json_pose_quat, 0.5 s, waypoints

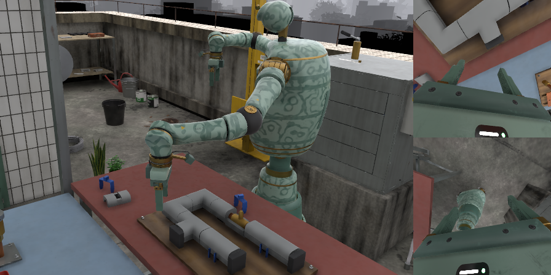R 395 -260 305, 0 0 -100, 0 -100 0, 110. L 302 728 153, -1 0 -100, -21 98 0, 76. Base. Camera -92 1715 768, 24 -90 -36, -96 -27 3
{"right": {"position": [0.395, -0.260, 0.305], "rotation": [0.001, 1.000, 0.000, 0.000], "gripper": 0.110}, "left": {"position": [0.302, 0.728, 0.153], "rotation": [0.004, 0.103, -0.995, -0.001], "gripper": 0.076}, "base": [0.000, 0.000, 0.000]}

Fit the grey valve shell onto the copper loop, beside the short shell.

{"right": {"rotation": [0.000, 1.000, 0.000, 0.000]}, "left": {"position": [0.429, 0.601, 0.145], "rotation": [0.002, 0.319, -0.948, 0.002]}, "base": [0.000, 0.000, -0.001]}
